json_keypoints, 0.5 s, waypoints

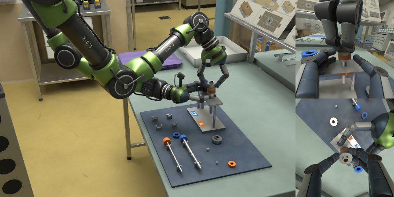R 637 -254 203, 1 -1 -100, -64 77 -2, 22, tips 0 -20 144, 12 16 146, -12 23 146. L 635 -248 165, 89 -45 0, -45 -89 0, 41, tips 0 29 145, 12 -29 146, -12 -29 147. Base. Camera -81 -1025 735, 43 75 -50, 86 -51 -2
{"right": {"points": [636.0, -251.9, 322.8, 651.0, -269.9, 203.2, 623.8, -237.3, 202.4], "thumb": [0.0, -20.3, 144.0], "index": [11.5, 15.6, 145.6], "middle": [-11.5, 22.9, 146.2]}, "left": {"points": [528.4, -193.5, 164.4, 621.7, -274.9, 164.8, 649.3, -220.5, 165.1], "thumb": [0.0, 29.3, 145.5], "index": [11.5, -28.8, 146.4], "middle": [-11.5, -28.7, 146.7]}, "base": [0.0, 0.0, 0.000]}

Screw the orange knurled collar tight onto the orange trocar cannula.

{"right": {"points": [643.4, -265.3, 322.7, 653.1, -265.5, 202.3, 628.0, -254.6, 203.3], "thumb": [0.0, -8.3, 140.0], "index": [11.5, 12.4, 144.4], "middle": [-11.5, 7.4, 141.0]}, "left": {"points": [527.9, -193.9, 164.5, 621.7, -274.9, 164.6, 649.1, -219.5, 164.5], "thumb": [0.0, 29.2, 145.5], "index": [11.5, -28.5, 146.4], "middle": [-11.5, -28.5, 146.8]}, "base": [-0.2, -0.3, 0.000]}
